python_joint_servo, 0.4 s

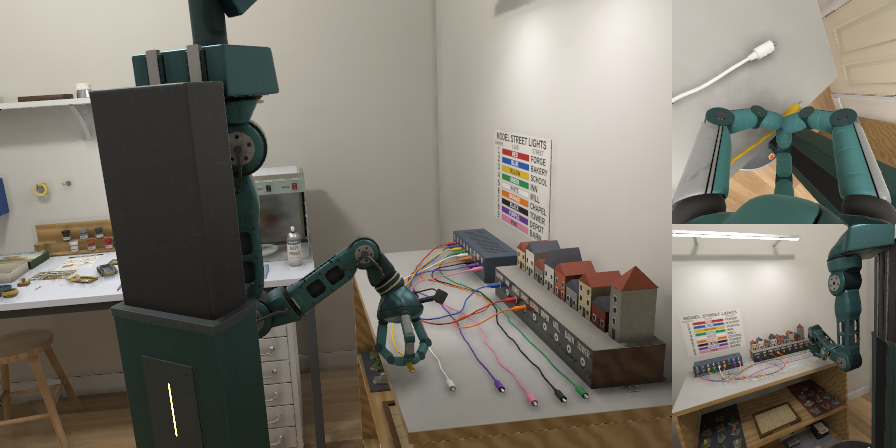R joints 55 -8 130 -11 -87 137, 156 -300 38, -49 -33 -81, -82 49 29, 1, tips 0 -10 137, 6 3 134, -9 5 137. Torso joints 666. Base. Camera -766 -665 572, 85 47 -24, 47 -88 -7
arm.servo_j([0.964, -0.137, 2.261, -0.200, -1.522, 2.383])
arm.gripper.move(0.001)
arm.move_thumb(0.000, -0.010, 0.137)
arm.move_index(0.006, 0.003, 0.134)
arm.move_middle(-0.009, 0.005, 0.137)
torso.move(0.666)
base.move(0.000, 0.000, 0.000)

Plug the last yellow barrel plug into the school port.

arm.servo_j([0.927, -0.027, 2.242, -0.006, -1.572, 2.080])
arm.gripper.move(0.000)
arm.move_thumb(0.000, -0.001, 0.131)
arm.move_index(0.000, -0.001, 0.129)
arm.move_middle(0.003, -0.002, 0.127)
